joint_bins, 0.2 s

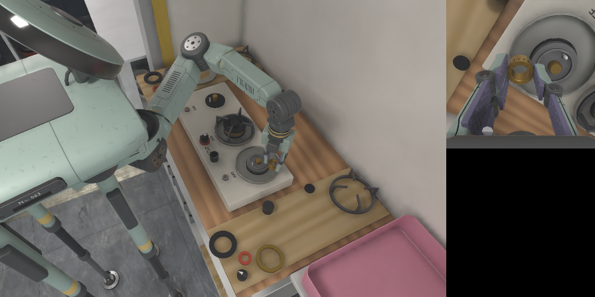R joints -33 110 76 119 67 91 -116, 570 -205 946, 1 -1 -100, -47 88 -1, 31. Torso joints 619. Base. Camera 112 -599 1763, 34 51 -79, 83 -56 -1

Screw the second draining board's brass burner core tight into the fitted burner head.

103 126 125 145 128 124 87 0 128 128 128 128
